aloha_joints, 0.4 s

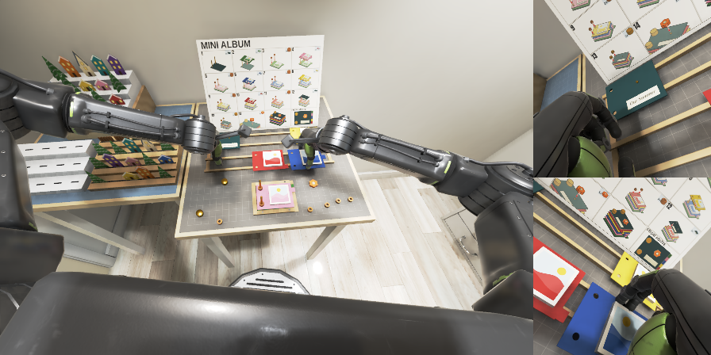R joints 67 36 -80 109 36 -74 66, 510 -85 57, 2 0 -100, 99 17 2, 62, tips 15 8 124, 24 85 126, 7 85 125, -10 40 59, -21 40 54. L joints 100 42 -123 116 46 -71 110, 484 196 53, 0 0 -100, -94 -34 0, 12, tips 18 -28 106, 17 -66 108, 7 -43 74, -10 -40 66, -21 -39 59. Torso joints 392. Base. Head 5 57. Camera 93 6 548, 55 5 -84, 9 -100 0
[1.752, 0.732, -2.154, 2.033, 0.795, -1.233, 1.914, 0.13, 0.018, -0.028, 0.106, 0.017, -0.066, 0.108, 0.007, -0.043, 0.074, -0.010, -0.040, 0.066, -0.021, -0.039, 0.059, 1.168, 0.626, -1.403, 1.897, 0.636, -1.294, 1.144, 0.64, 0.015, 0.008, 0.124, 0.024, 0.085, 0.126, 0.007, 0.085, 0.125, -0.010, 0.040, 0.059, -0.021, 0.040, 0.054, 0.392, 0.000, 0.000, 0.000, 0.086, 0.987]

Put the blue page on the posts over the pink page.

[1.743, 0.865, -2.172, 1.773, 0.844, -0.878, 1.474, 0.12, 0.017, -0.028, 0.106, 0.017, -0.066, 0.107, 0.007, -0.043, 0.074, -0.010, -0.040, 0.066, -0.021, -0.039, 0.059, 1.184, 0.495, -1.433, 2.117, 0.593, -1.573, 1.360, 0.49, 0.015, 0.021, 0.124, 0.024, 0.079, 0.126, 0.006, 0.078, 0.124, -0.011, 0.042, 0.057, -0.021, 0.040, 0.052, 0.392, 0.000, 0.000, 0.000, 0.086, 0.987]
